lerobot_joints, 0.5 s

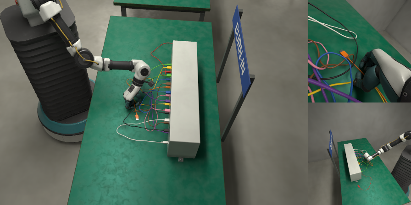R joints 13 36 60 7 -105 160, 265 -621 -4, 4 -29 -96, -99 -13 0, 6, tips 18 31 106, 18 61 108, 6 44 74, -10 40 66, -21 39 60. Torso joints 386. Base. Camera -98 -1458 1344, 29 50 -82, 88 -46 3
{"j1.pos": 12.7, "j2.pos": 36.0, "j3.pos": 59.8, "j4.pos": 7.0, "j5.pos": -105.2, "j6.pos": 159.7, "grip.pos": 6, "thumb_x.pos": 17.9, "thumb_y.pos": 31.3, "thumb_z.pos": 106.4, "index_x.pos": 18.4, "index_y.pos": 60.6, "index_z.pos": 108.2, "middle_x.pos": 6.5, "middle_y.pos": 43.7, "middle_z.pos": 73.8, "ring_x.pos": -9.6, "ring_y.pos": 40.1, "ring_z.pos": 65.9, "little_x.pos": -21.1, "little_y.pos": 39.5, "little_z.pos": 59.7, "t1.pos": 385.7, "forward.pos": 0.0, "left.pos": 0.0, "turn_left.pos": 0.0}

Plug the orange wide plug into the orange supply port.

{"j1.pos": 8.0, "j2.pos": 34.6, "j3.pos": 68.1, "j4.pos": 5.8, "j5.pos": -107.2, "j6.pos": 159.1, "grip.pos": 0, "thumb_x.pos": 17.7, "thumb_y.pos": 36.7, "thumb_z.pos": 106.2, "index_x.pos": 19.7, "index_y.pos": 51.0, "index_z.pos": 107.8, "middle_x.pos": 6.6, "middle_y.pos": 43.8, "middle_z.pos": 74.1, "ring_x.pos": -9.6, "ring_y.pos": 40.1, "ring_z.pos": 65.9, "little_x.pos": -21.0, "little_y.pos": 39.5, "little_z.pos": 59.8, "t1.pos": 385.5, "forward.pos": -0.1, "left.pos": -0.1, "turn_left.pos": 0.0}
